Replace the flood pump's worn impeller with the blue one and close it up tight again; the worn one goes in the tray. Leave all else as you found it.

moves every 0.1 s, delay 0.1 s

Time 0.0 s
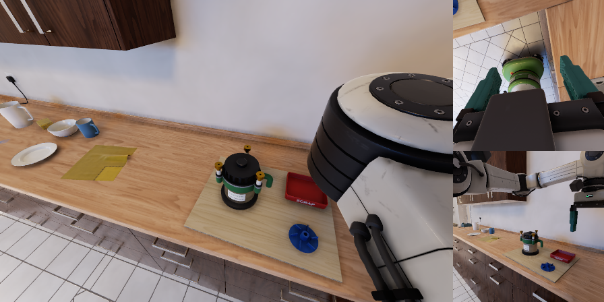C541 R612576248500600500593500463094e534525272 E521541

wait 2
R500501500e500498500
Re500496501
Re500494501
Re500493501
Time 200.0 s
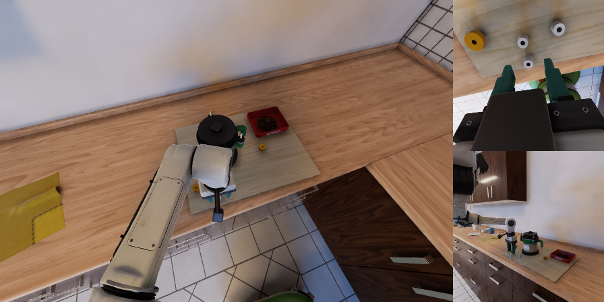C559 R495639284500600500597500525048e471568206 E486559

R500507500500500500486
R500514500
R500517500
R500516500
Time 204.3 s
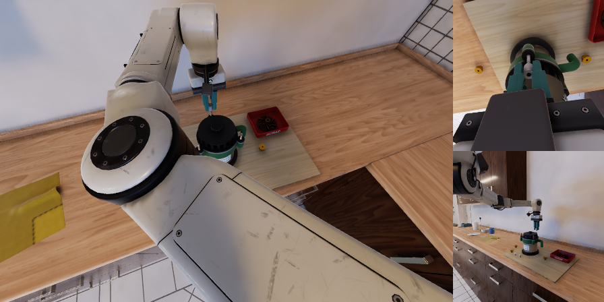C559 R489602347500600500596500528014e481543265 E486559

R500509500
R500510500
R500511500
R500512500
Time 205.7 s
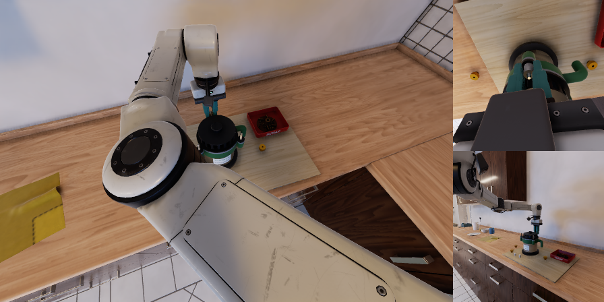C559 R489611348500600500596500528021e482548265 E486559

R500500499
hold
hold
R501497500
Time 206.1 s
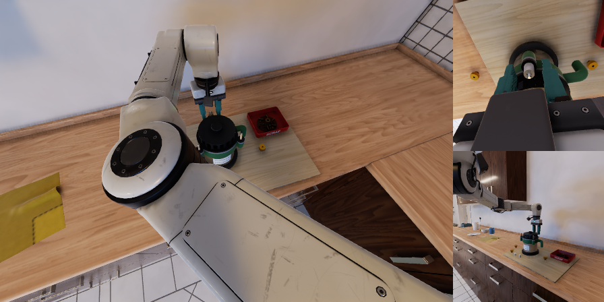C559 R488612347500600500596500528041e482548265 E486559

R501486500
R500474500
R497466497e494481498
R491466493e491479493
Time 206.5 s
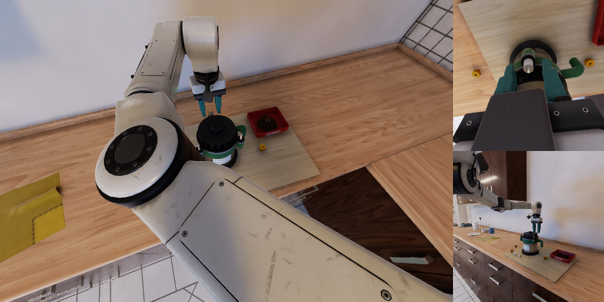C559 R489606347500600500596500528041e481545265 E486559

R477476481
R463491469500501500500
R456509464
R457524464
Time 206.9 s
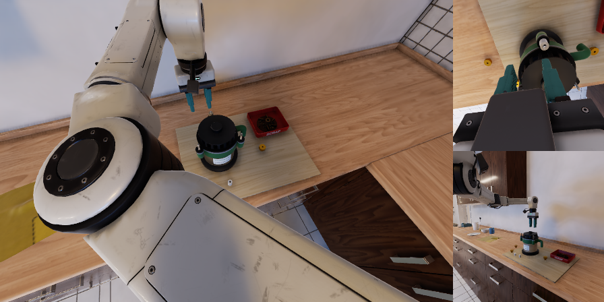C559 R479596340500600500596500528041e475540257 E486559

R461537467499501500500e490518469
R463543470500501500500e493519474
R466547472500501500500e496520477
R468549473500501500500
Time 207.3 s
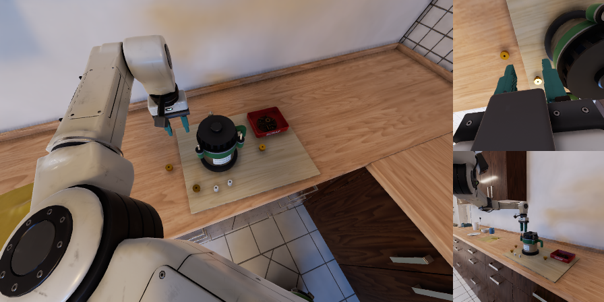C559 R464608328500600500596500526041e470547244 E486559

R470550475
R474550478
R484543486500501500500
R493533493
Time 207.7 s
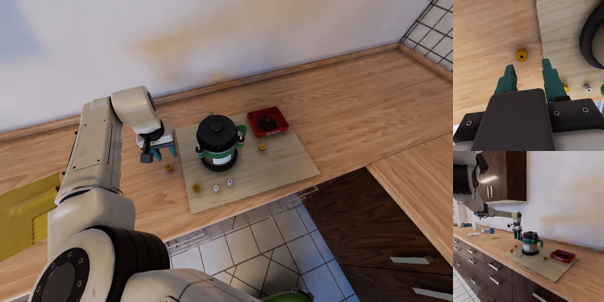C559 R451629317500600500597500525041e471557237 E486559

R498519498
hold
hold
hold
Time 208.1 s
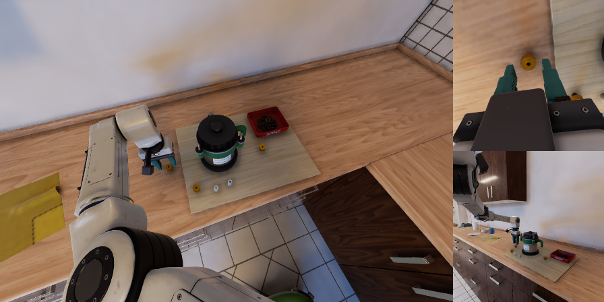C559 R447641314501600500597499525041e473562238 E486559

hold
R500506500
R500513500
R500516500
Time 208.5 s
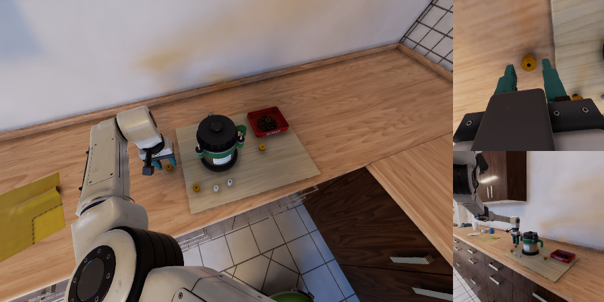C559 R447643314500600500597500525041e473563238 E486559

R500515500e503503505
R500509500e502501503
R500503500
hold
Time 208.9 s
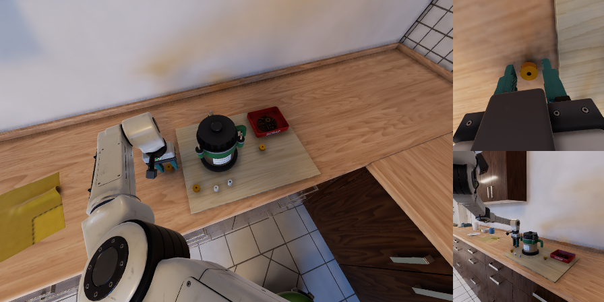C559 R447648314500600500597500525041e475564240 E486559

hold
R500499500
R500499500500500500460
R500499500500500500460
R500500500500500500460
hold
R500500500500500500466
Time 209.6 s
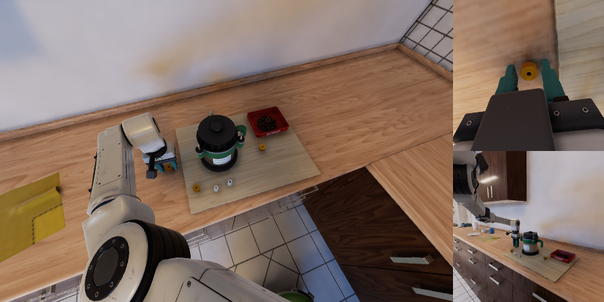C559 R447648314500600500597500525034e475565240 E486559

hold
hold
hold
R500492500500496501500
R500478500500490500500
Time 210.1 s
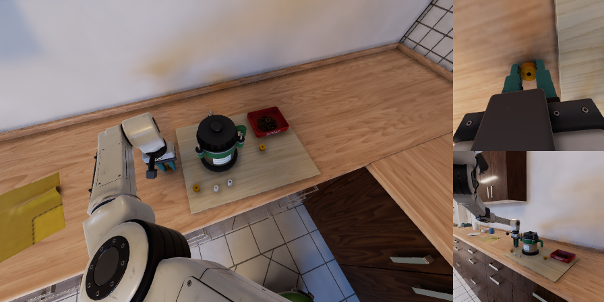C559 R447648314500600500597500525024e475565240 E486559

R505464503500478500500
R513455510500462500500
R521451517500452500500
R526451521500449499500
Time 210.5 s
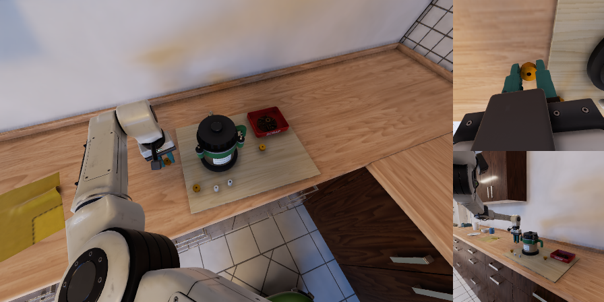C559 R450635316500600500584500555024e472560238 E486559

R529452524500449499500
R531454525500449500500e501483519
R532455525500448500500e503483523
R534459527500447500500e507486527
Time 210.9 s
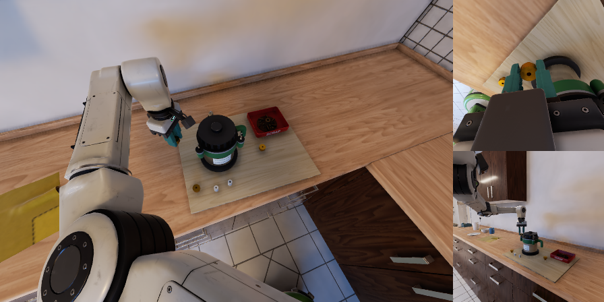C559 R461614326500600500525500597024e472554243 E486559

R536464530500446500500e510487530
R541476533500446500500e515492534
R543486535500446500500e520497536
R537498530500454500500e520502530
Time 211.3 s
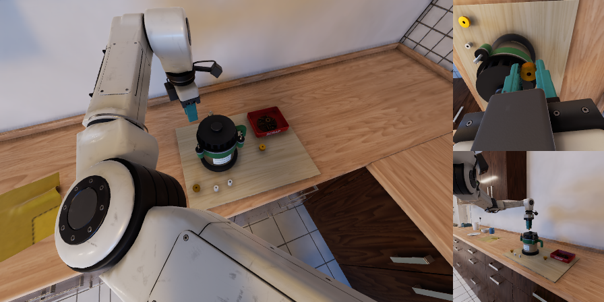C559 R477599338500600500449500586024e476548256 E486559

R525506520501464500500e514505519
R512507510501479500500
R504503503
R501500500500498500500
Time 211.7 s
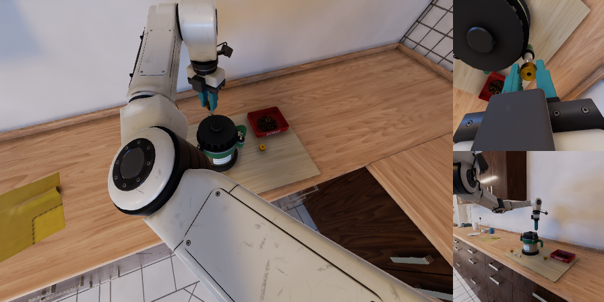C559 R488600347500600500413500549024e483550265 E486559

hold
hold
R500503500
R500507500
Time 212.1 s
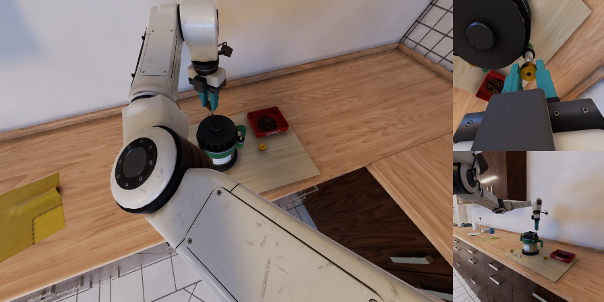C559 R489601347500600500412500547024e483550265 E486559

R500509500
R500508499500505500500
R500504499500525500500
R500501500500547500500
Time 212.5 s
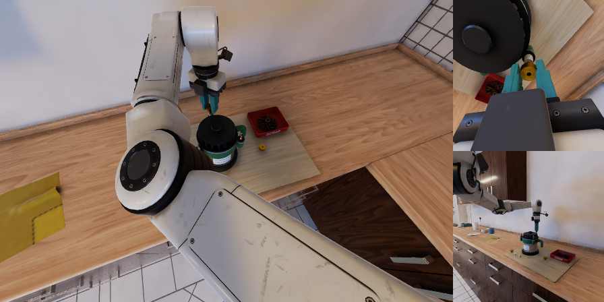C559 R489604347500600500413500550024e483552265 E486559

R500500500500559500500e498494500
R500500500500561500500
R500500500500561500500e498493501
R500500500500561500500
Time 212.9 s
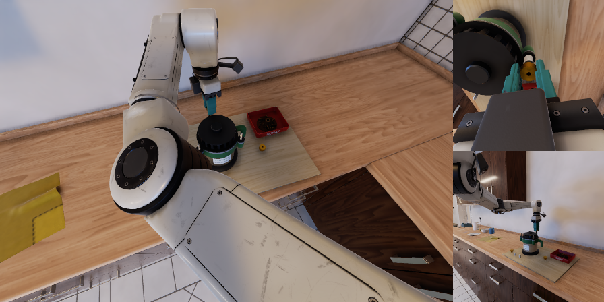C559 R488604347500600500472500596024e483550265 E486559

R500500500500562500500e498493500
R500500500500562500500
R500500500500561500500
R500500500500561500500e499494502
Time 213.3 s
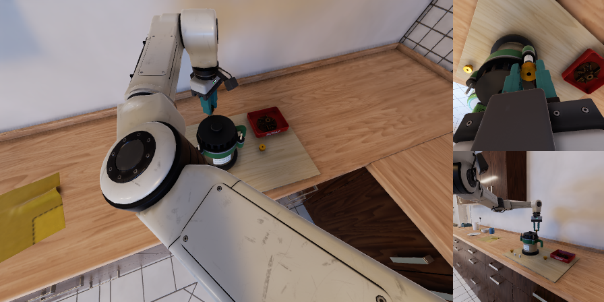C559 R488604347500600500558500581024e482547265 E486559

R500500500500561500500
R500500500500562500500
R500500500500562500500e499495500
R500500500500561500500
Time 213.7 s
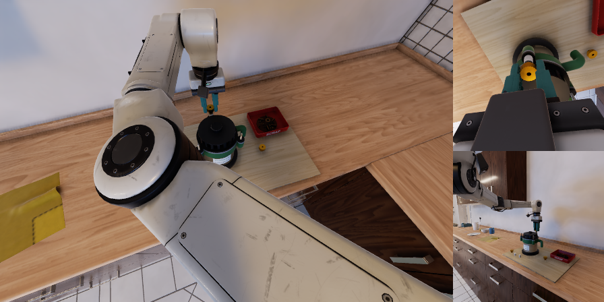C559 R489604348500600500600500505024e482546265 E486559

R500500500500561500500
R500500500500561500500e499495499
R500500500500561500500
R500500499500562500500
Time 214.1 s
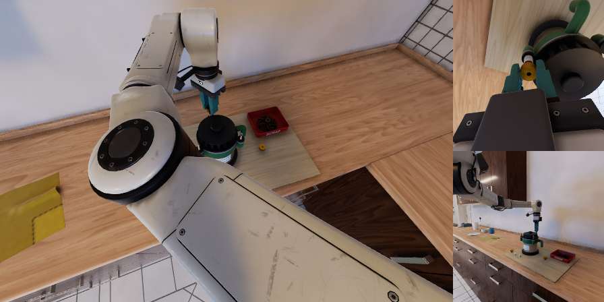C559 R489604348500600500566500425024e481544265 E486559

R500498500500562500500e499495499
R500496500500561500500
R500495500500561500500
R500495500501561500500e498494499
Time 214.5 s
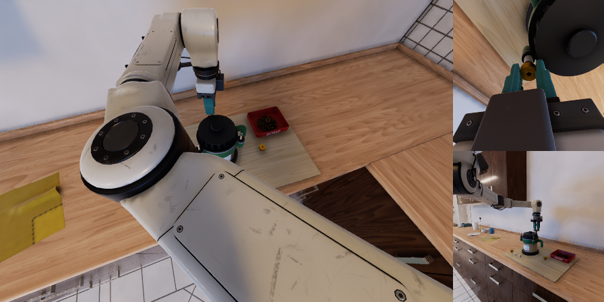C559 R489604347500600500483500401024e481542265 E486559

R500495500501562500500e498493499
R500496500500558500500e499494499
R500496500500536500500
R500496500500514500500
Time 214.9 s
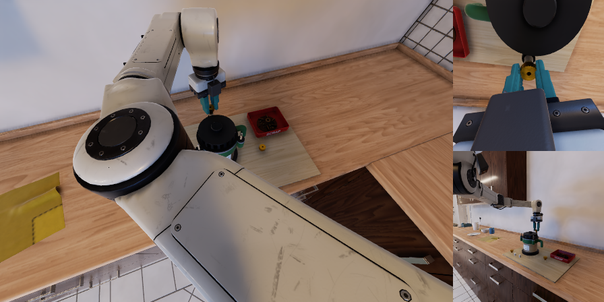C559 R489604347500600500413500451023e481540265 E486559

hold
hold
R500497500501498500510
R500498500501496500509
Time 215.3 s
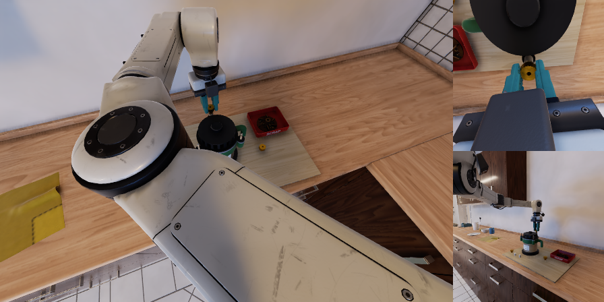C559 R489604347500600500408500462023e481540265 E486559

R500499500500495500500
R500499500500491500500
R500501500500472500500
R500501499500451500500
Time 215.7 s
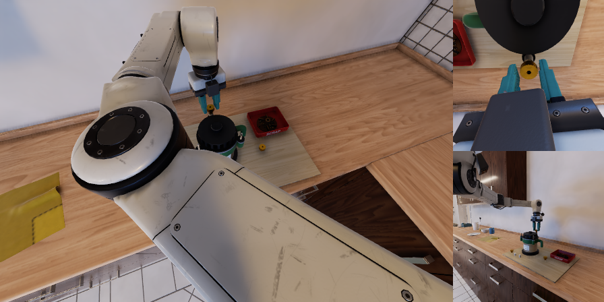C559 R489604348500600500411500454032e480540265 E486559

R500500499500441500500e500502499
R500500500500439500500
R500500500500439500500
R501501500500439500500e501503501
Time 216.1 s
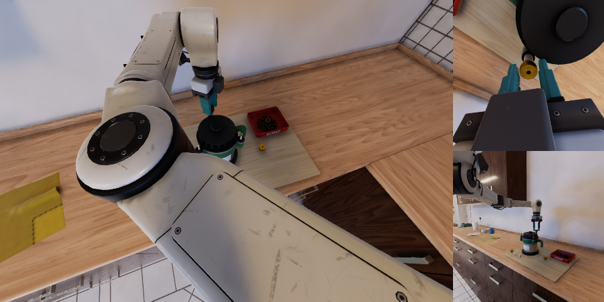C559 R488604347500600500470500405032e481542265 E486559

R500500499500439500500
R500499500500439500500e500500499
R500499500500438500500
R501499500500438500500
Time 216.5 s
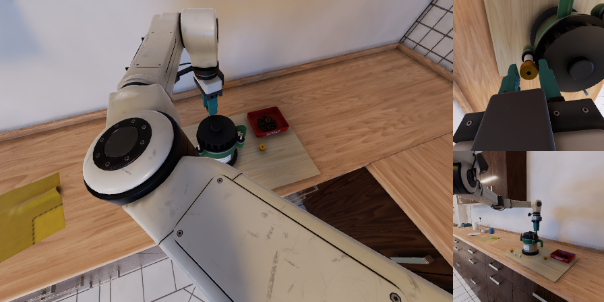C559 R488604347500600500556500417032e481543265 E486559

R501500499500439500500e501505500
R500500500500439500500
R500499500500439500500e501502501
R500500500500439500500
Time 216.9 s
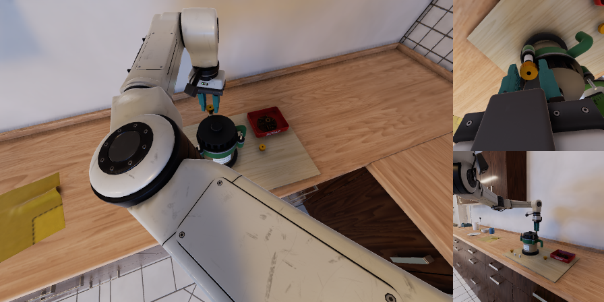C559 R489604347500600500600500492032e481545265 E486559

R500500500500439500500
R501500500500438500500e501504499
R500500499500438500500
R500499500500439500500
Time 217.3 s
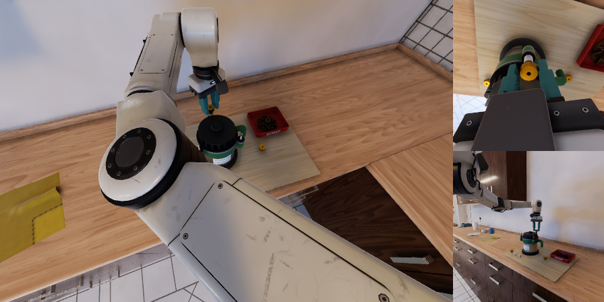C559 R489604347500600500568500573032e482547265 E486559

R500499500500439500500e501504498
R501499500501439500500
R500499499500439500500
R500500499500439500500e502507500
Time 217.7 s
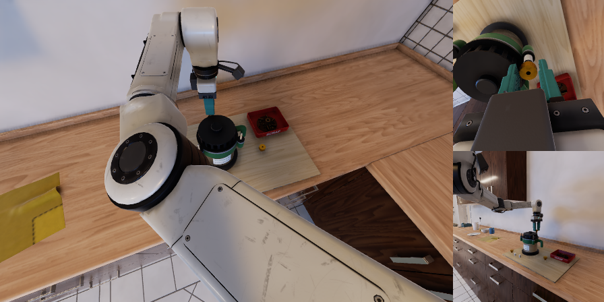C559 R489604348500600500485500599032e482549265 E486559

R500500500500439500500
R500500500500443500500e501503500
R500500500500463500500
R500499500
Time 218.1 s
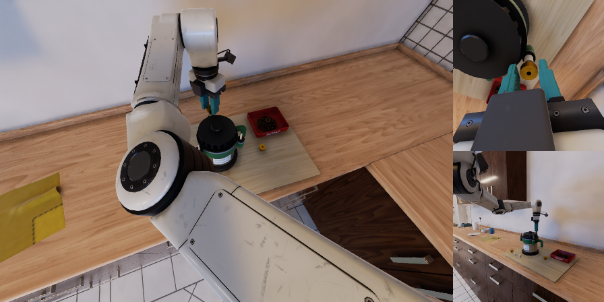C559 R489604347500600500415500552032e483552265 E486559

hold
R500500500500500500500
hold
R500499500500500500468
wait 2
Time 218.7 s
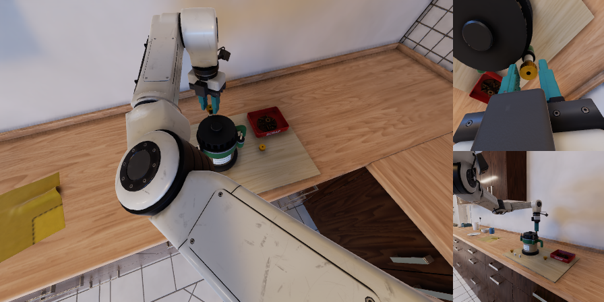C559 R489604347500600500409500541032e483551265 E486559

hold
hold
hold
R500500500500513500500
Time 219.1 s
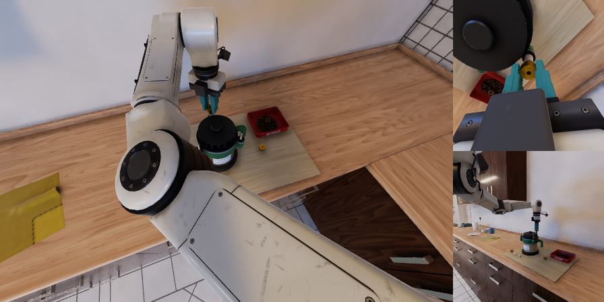C559 R489604347500600500409500541023e483551265 E486559

R500500500500537500500
R500500500500555500500
R500500500500561500500e498494499
R500500500500561500500
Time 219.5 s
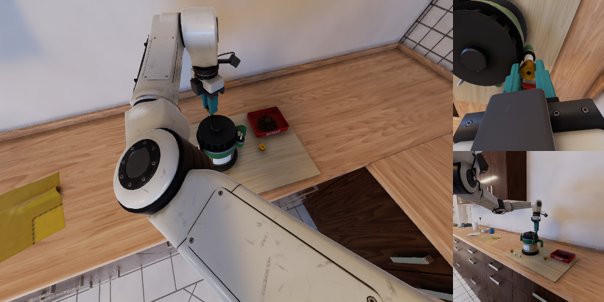C559 R489604347500600500446500584023e483551265 E486559

R500500500500561500500e497491498
R500500500500561500500
R500500500500561500500
R500500500500562500500
